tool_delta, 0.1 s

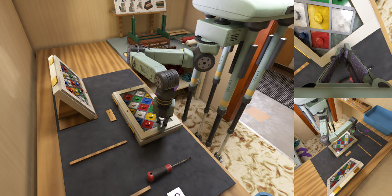R 79 553 506, 0 100 0, 98 0 -18, 7. Base. Camera 622, 2 61 79, 100 -3 0

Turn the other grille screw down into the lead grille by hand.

R501496500500500557493 B500500500
